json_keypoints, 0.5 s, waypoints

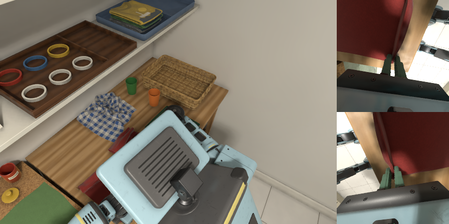R 353 -46 813, 3 1 -100, 100 -1 3, 10. L 353 94 813, 3 0 -100, -100 1 -3, 10. Base. Camera 74 288 1867, 33 -59 -74, -83 -56 7
{"right": {"points": [349.5, -46.7, 933.1, 337.5, -45.6, 812.8, 367.8, -45.9, 813.5]}, "left": {"points": [349.8, 94.1, 933.3, 337.9, 93.6, 812.9, 368.3, 93.4, 813.7]}, "base": [0.0, 0.0, 0.000]}

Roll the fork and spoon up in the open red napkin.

{"right": {"points": [356.9, -45.9, 930.2, 346.3, -45.8, 809.9, 373.7, -46.1, 810.6]}, "left": {"points": [357.7, 94.1, 930.4, 350.2, 93.9, 810.3, 370.2, 93.8, 810.7]}, "base": [-0.1, 0.2, 0.000]}
